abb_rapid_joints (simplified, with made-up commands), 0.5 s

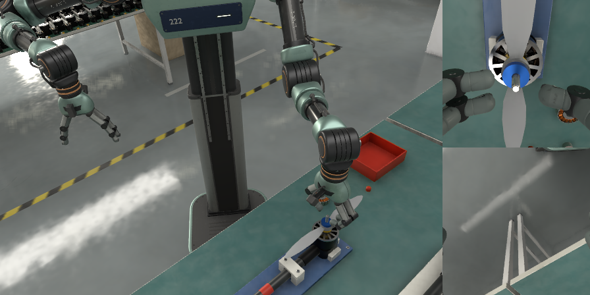R joints -20 80 136 69 -83 -45, 321 -352 294, 0 0 -100, 0 100 0, 126, tips 0 -75 146, 12 74 147, -12 74 147. L joints 28 4 71 4 -98 33, 562 270 148, -1 0 -100, -83 -56 0, 35, tips 0 27 129, 12 -25 130, -12 -25 131. Torso joints 889. Base. Camera 1121 46 868, -77 -3 -64, 4 99 -10
T_ROB_R: MoveAbsJ [-19.5,80.2,135.8,69.3,-83.2,-44.7], v10, fine, tool0;
T_ROB_R: g_MoveTo 126.1;
T_ROB_R: Set_thumb [0.0,-74.9,145.6];
T_ROB_R: Set_index [11.5,73.6,146.7];
T_ROB_R: Set_middle [-11.5,73.6,146.7];
T_ROB_L: MoveAbsJ [27.5,4.1,70.6,3.6,-98.3,32.8], v10, fine, tool0;
T_ROB_L: g_MoveTo 35.3;
T_ROB_L: Set_thumb [0.0,27.1,129.1];
T_ROB_L: Set_index [11.5,-25.2,130.3];
T_ROB_L: Set_middle [-11.5,-25.2,130.7];
Set_torso [889.1];
Set_base [0.0,0.0,0.0];

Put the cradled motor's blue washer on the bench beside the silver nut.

T_ROB_R: MoveAbsJ [-19.6,80.3,135.7,69.4,-83.1,-44.7], v10, fine, tool0;
T_ROB_L: MoveAbsJ [27.5,3.9,65.4,3.3,-93.2,31.1], v60, fine, tool0;
T_ROB_L: g_MoveTo 26.1;
T_ROB_L: Set_thumb [0.0,20.6,129.1];
T_ROB_L: Set_index [11.5,-20.7,130.3];
T_ROB_L: Set_middle [-11.5,-20.7,130.7];
Set_base [0.0,-0.1,0.0];
